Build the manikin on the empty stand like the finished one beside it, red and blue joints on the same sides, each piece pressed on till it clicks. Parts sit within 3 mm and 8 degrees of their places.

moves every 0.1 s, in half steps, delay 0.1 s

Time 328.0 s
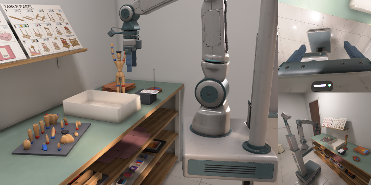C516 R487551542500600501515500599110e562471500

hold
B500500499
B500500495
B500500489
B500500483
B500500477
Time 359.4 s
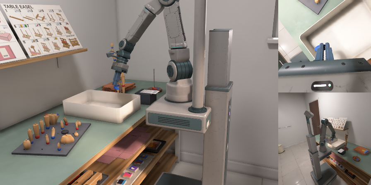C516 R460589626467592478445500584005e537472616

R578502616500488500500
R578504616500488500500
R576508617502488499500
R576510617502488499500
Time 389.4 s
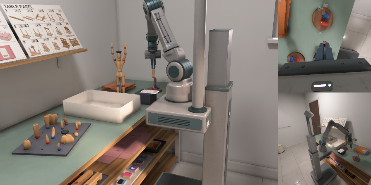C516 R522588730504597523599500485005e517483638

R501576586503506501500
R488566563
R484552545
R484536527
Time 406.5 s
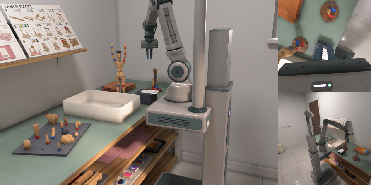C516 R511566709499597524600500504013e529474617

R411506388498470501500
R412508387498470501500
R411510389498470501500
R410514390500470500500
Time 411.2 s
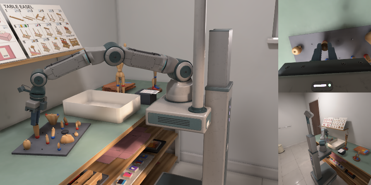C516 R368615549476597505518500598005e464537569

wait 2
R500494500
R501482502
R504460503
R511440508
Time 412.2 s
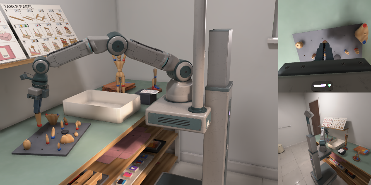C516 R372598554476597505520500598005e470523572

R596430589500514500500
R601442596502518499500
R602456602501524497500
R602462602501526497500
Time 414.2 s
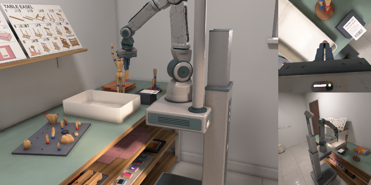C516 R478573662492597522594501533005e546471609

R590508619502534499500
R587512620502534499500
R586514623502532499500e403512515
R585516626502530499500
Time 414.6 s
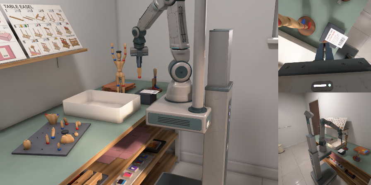C516 R497575686498597523600500509005e540471611

R577516627502526499500
R574522631502522499500
R564526633500518500500
R555528633500514500500
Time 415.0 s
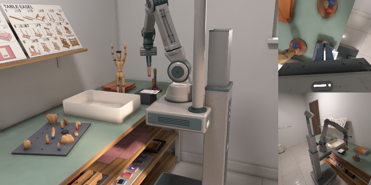C516 R514579712503597524599500489005e519478623

R536532627503510501500
R519532613503506501500
R499528591
R485524571
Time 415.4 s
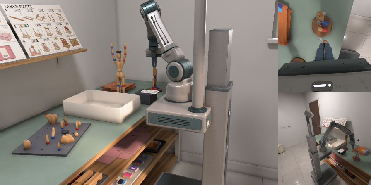C516 R523585738505597523598500481005e512489646

R482516546
R485510525
hold
hold
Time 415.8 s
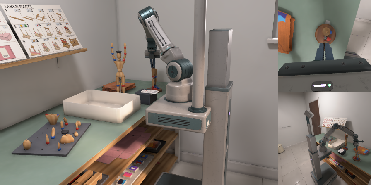C516 R521589749505597524598500481005e509497655

hold
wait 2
R503502505
R504506509
R503508507
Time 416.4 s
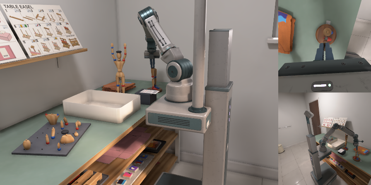C516 R521589750505597524598500481005e509497655

R499508503
R499512498
R499516498
R500522500
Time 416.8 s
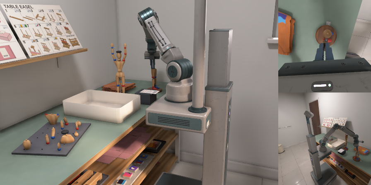C516 R521591750505597524598500481005e509498657

R500524500
R499524498
R499522498
R500510500
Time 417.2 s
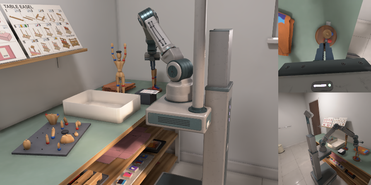C516 R521593750504597525598500481005e509498657

R500502500
R500500500
hold
hold
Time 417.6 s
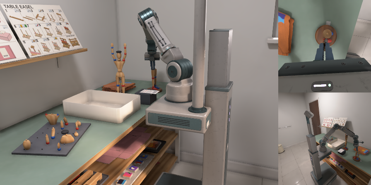C516 R521593750505597524598500481005e509498657

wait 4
R500500500498500501510
R500500500498500501508
R500500500500500500500
hold
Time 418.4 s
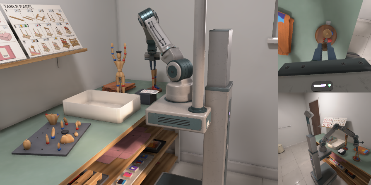C516 R521593750504597523598500481013e509499658

R501498497
R504492494
R506484480
R506480457e500472462
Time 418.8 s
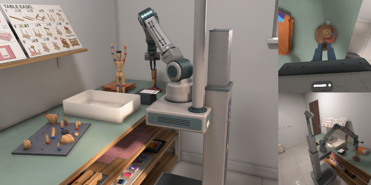C516 R521592750504597524598500481013e509498657

R499478434
R488480410
R475484392500498500500
R461490377500494500500
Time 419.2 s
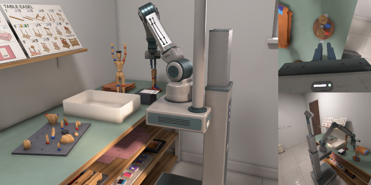C516 R521588737504597524598500481013e510490646

R451494370499492498500
R446498369499492498500
R442502370497490499500
R439504372498486501500
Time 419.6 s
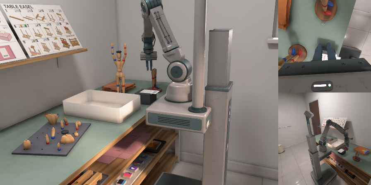C516 R511587711503597525599500486013e515480624

R437506373500484500500
R435508374500484500500e546482434
R432510373499484498500e542486449
R430512374497484499500e542490462
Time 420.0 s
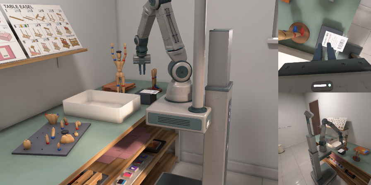C516 R498588684500597525600500497013e525474608

R430512376498482501505e533492471
R430512376500482500500e518496473
R429514374500482500500e501500466
R429516374498484501500
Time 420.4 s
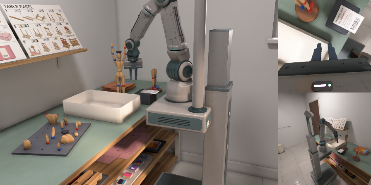C516 R483591658498597525600500509018e531472601

R428516377498484501500
R426516378498484501500
R426518378498482501500
R426520378498482501500
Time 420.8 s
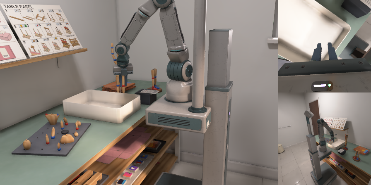C516 R468594632495597524598500521018e526474590

R424522379498482501500
R423522377498482501500
R423524377500484500500
R422524380500484500500
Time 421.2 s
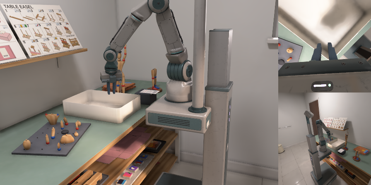C516 R453598607492597523594500533018e518480577

R422526380498482501500
R423528382498484501500e459550438
R425530381498486501500e458556436
R422530380498486501500e455560439
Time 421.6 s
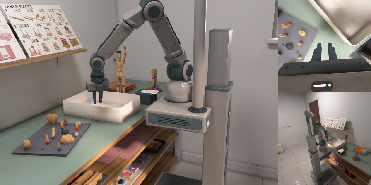C516 R437603582489597523590500544018e509489563

R422532384498488501500e454566446
R424536388498492501500e453574449
R428538392498494501500e455576453
R435538402498494501500
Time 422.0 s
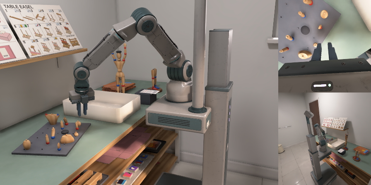C516 R421610557488597521586500551018e500503550

R447536421
R458536440
R472532460
R486526480
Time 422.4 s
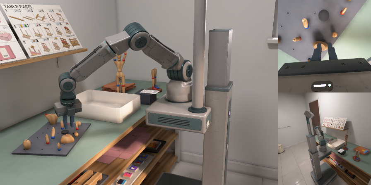C516 R410618540487597521585500553018e492518543

R494516492
hold
hold
hold
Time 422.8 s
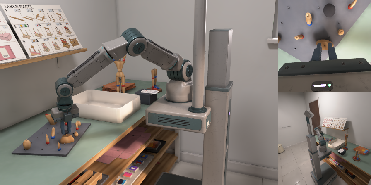C516 R408622537487597521585500553018e490522542

hold
hold
hold
R498498501
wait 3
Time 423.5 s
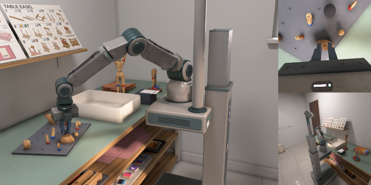C516 R407621537487597520585500553018e490522542

R502510499
R504520498
R504518498
R502508499500500500482
hold
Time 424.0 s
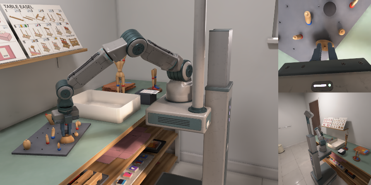C516 R408624536487597520585500553018e490523542

hold
hold
hold
R500492500
R501480502
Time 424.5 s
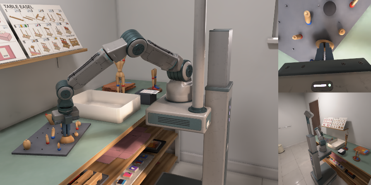C516 R408624536487597520585500553005e490523541

R503462507
R509446518
R519434540
R532428562500498500500
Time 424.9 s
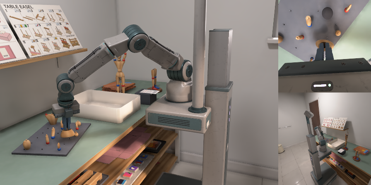C516 R409616539487597520585500553005e492518543

R546430587499496498500
R554434603501494497500
R557442615502494499500
R561448617502492499500
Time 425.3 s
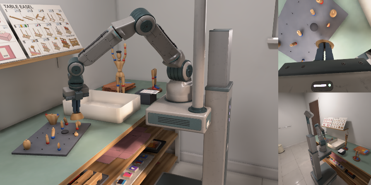C516 R419602558486597520583500556005e500501553

R562456621500488500500e551430569
R562460621500486500500
R562464621502486499500
R562466621502484499500
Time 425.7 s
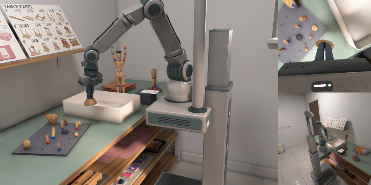C516 R432593583484597518578501563005e511486568

R562468621499482498500
R562470621499482498500
R562472624502484499500
R563476623502484499500
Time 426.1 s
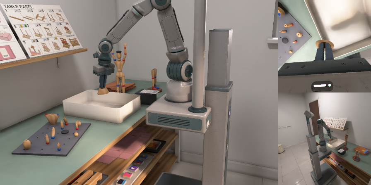C516 R445586608482597516569500573005e522476587

R563478623500482500500
R563478623500482500500
R563478623502484499500
R563480623502484499500
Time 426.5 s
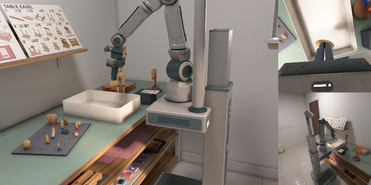C516 R459582634480597514559501581005e535472602

R563482623502482499500
R563484623500482500500
R562486624500482500500
R562488625502482499500
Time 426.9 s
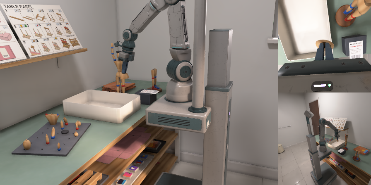C516 R473578660478597511549501587005e543471609

R562488625502482499500e427510495
R564490624502482499500
R562490624502480499500
R562494625502482499500
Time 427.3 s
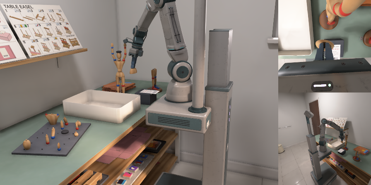C516 R486576686478597509537500593005e530473609

R565494626500482500500
R565496626500484500500e441540595
R567498625500486500500e454546602
R566502624502488499500e472550609
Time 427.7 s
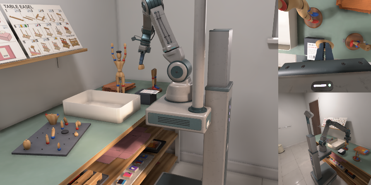C516 R500574712477597505525501597005e515480626

R566504624503492501500e489556612
R565506622501494502500e501560613
R558510612e511560606
R552514599502498499500e517558592
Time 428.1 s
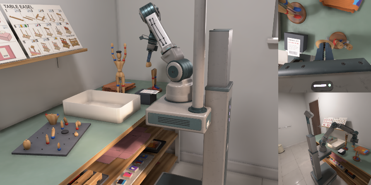C516 R513575737476597504519501598005e511492649

R542518578503498501500e519550573
R530520559
R518518533
R510516515
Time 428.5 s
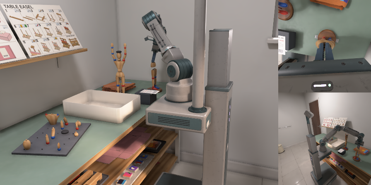C516 R521579753476597504518500598005e515503666

R503508505
R501504502
hold
hold
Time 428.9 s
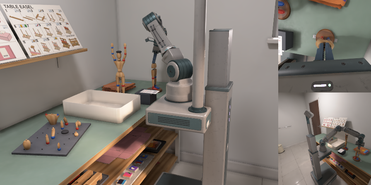C516 R522581754476597505518500598005e516505668

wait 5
R499502498
R501506497
R500508500
R500510500
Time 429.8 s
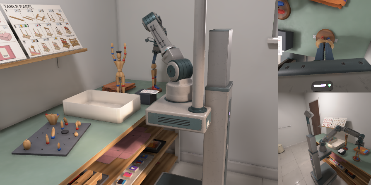C516 R522581754476597505518500598005e516504668

R500512500
R502516499
R502520499
R500524500
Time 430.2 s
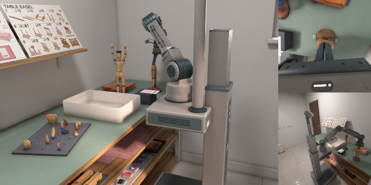C516 R522584754476597505518500598005e516505668

R500524500
R500520500
R500512500
R500502500
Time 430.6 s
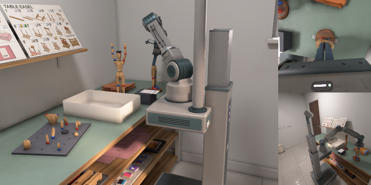C516 R522585754475597505518499598005e516505669

R500500500
hold
hold
R500500500499500498510
R500500500499500498508
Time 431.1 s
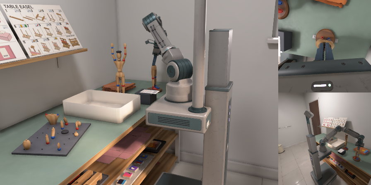C516 R522585754476597505518500598005e516505668

hold
hold
R502498499
R508492498
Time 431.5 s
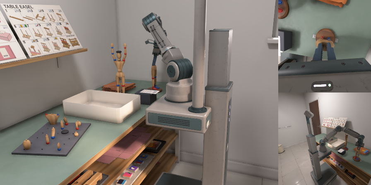C516 R522585754477597504518500598013e516505669

R521486492
R537480480
R539478461e509468472
R531476441e503458454
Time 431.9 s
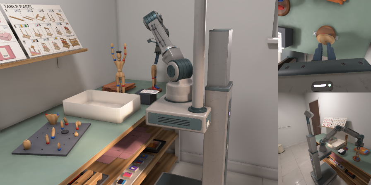C516 R527581751477597504518500598013e517503667

R508480419500498500500e497446433
R486482398e493436412
R465488381501498497500e494432394
R447494375500496496500e498436385
